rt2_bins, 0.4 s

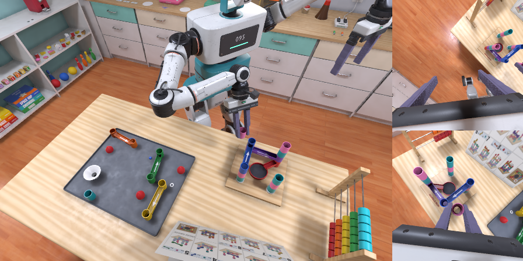R 429 -156 205, 41 -8 -91, -17 -98 0, 32. L 496 245 439, 0 0 -100, 0 -100 0, 128. Base. Camera 796 -585 899, -54 30 -78, 50 87 -2

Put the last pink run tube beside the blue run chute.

0 131 142 127 127 124 134 254 128 128 128 128 128 128 0 128 128 128
